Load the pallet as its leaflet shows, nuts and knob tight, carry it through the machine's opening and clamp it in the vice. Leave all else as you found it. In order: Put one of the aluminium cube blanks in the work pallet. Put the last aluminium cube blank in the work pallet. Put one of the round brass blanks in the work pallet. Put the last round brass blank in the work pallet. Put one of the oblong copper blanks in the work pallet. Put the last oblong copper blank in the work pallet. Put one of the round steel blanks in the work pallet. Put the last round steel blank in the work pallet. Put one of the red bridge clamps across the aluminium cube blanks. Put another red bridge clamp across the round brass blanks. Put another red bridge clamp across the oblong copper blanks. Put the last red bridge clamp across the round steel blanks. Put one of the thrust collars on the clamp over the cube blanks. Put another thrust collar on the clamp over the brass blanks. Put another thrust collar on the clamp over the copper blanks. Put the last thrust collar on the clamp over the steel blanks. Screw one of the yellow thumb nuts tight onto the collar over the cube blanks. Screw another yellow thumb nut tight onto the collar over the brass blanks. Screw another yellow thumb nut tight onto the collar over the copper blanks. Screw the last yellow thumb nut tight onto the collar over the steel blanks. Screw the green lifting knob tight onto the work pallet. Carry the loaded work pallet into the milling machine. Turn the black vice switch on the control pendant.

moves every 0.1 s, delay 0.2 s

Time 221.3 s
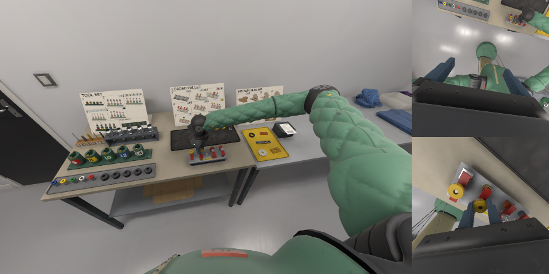C545 R491665381500600500560500580027e611570366 L420471305500600500598500518110e333471232 E490545

R501499499500556500500e499514498
R501499499500556500500
R501499499500555500500
R501499499500555500500e501514497
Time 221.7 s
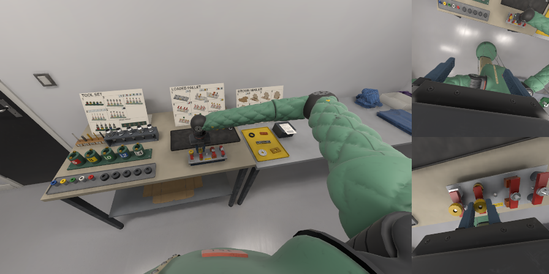C545 R491665381500600500600500500026e612577364 L420471305500600500598500518110e333471231 E490545

R501499499500556500500
R501499499500555500500
R501499499500555500500e499514497
R501499499500556500500
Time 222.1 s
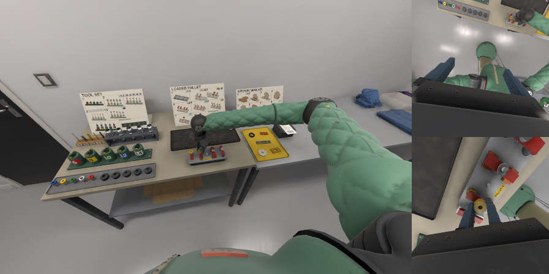C545 R491665381500600500568500427026e613583363 L420471305500600500598500518110e333471232 E490545

R501499499500556500500
R501499499500555500500
R501499499500555500500e497514497
R501499499500556500500
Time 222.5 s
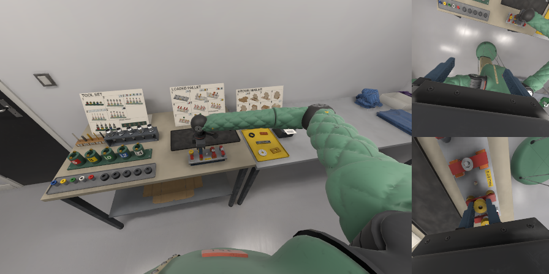C545 R491665381500600500492500400026e614589361 L420471305500600500598500518110e333471232 E490545

R501499499500555500500
R501499499500556500500
R501499499500555500500
R501499499500555500500e496516496
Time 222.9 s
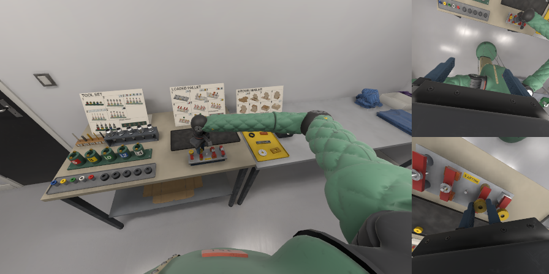C545 R491665381500600500428500431026e615593359 L420471305500600500598500518110e333471232 E490545

R501499499500556500500
R501499499500555500500
R501499499500555500500
R501499499500556500500e495517494
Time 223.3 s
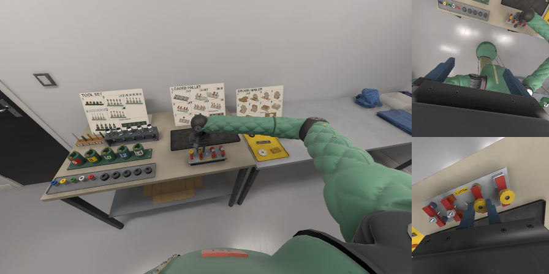C545 R491665381500600500400500506026e615600356 L420471305500600500598500518110e333471232 E490545

R501499499500555500500
R501499499500556500500
R501499499500556500500
R501499499500551500500
